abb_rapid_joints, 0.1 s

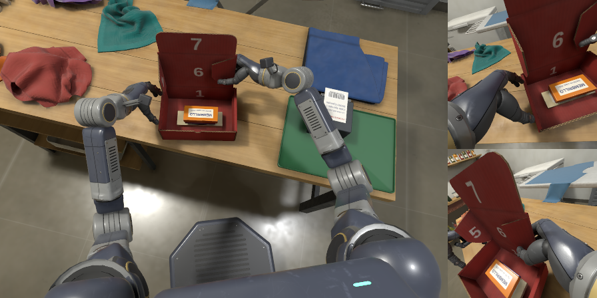R joints 32 49 -53 74 76 -53 25, 612 -33 910, -11 81 -58, 99 13 0, 8, tips 15 40 121, 21 63 124, 4 63 123, -12 63 122, -28 65 109. L joints 28 34 -26 93 35 -85 12, 558 169 870, -4 -38 -92, -100 7 2, 80, tips 13 0 125, 23 -96 126, 6 -95 125, -10 -41 65, -21 -39 58. Torso joints 515. Base. Camera 154 43 1610, 32 -8 -95, -12 -99 5
T_ROB_R: MoveAbsJ [31.8,48.7,-53.3,74.2,76.4,-53.1,24.7], vmax, fine, tool0;
T_ROB_R: g_MoveTo 7.6;
T_ROB_R: Set_thumb [15.2,40.2,121.1];
T_ROB_R: Set_index [20.9,62.8,123.8];
T_ROB_R: Set_middle [4.3,62.9,123.4];
T_ROB_R: Set_ring [-12.2,63.0,122.0];
T_ROB_R: Set_little [-27.7,65.2,109.0];
T_ROB_L: MoveAbsJ [27.9,34.2,-25.8,93.2,35.4,-85.4,12.1], vmax, fine, tool0;
T_ROB_L: g_MoveTo 80.3;
T_ROB_L: Set_thumb [12.9,-0.4,125.4];
T_ROB_L: Set_index [23.4,-96.3,126.0];
T_ROB_L: Set_middle [6.2,-95.2,125.1];
T_ROB_L: Set_ring [-9.8,-40.6,64.6];
T_ROB_L: Set_little [-21.0,-39.3,58.4];
Set_torso [515.5];
Set_base [0.0,0.0,0.0];

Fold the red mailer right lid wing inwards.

T_ROB_R: MoveAbsJ [31.8,48.6,-53.4,74.2,76.4,-53.0,24.6], vmax, fine, tool0;
T_ROB_R: g_MoveTo 0.0;
T_ROB_R: Set_thumb [17.2,50.2,118.1];
T_ROB_R: Set_index [20.9,55.8,122.4];
T_ROB_R: Set_middle [4.3,60.5,123.3];
T_ROB_R: Set_ring [-12.2,61.4,122.0];
T_ROB_R: Set_little [-27.7,63.2,109.0];
T_ROB_L: MoveAbsJ [27.9,34.1,-26.0,93.2,35.2,-85.5,12.2], vmax, fine, tool0;
T_ROB_L: g_MoveTo 73.2;
T_ROB_L: Set_thumb [14.8,-5.2,125.7];
T_ROB_L: Set_index [23.7,-93.6,126.5];
T_ROB_L: Set_middle [6.3,-93.0,125.1];
T_ROB_L: Set_ring [-9.8,-40.6,61.6];
T_ROB_L: Set_little [-20.0,-39.3,55.4];
Set_base [0.0,0.1,0.0];
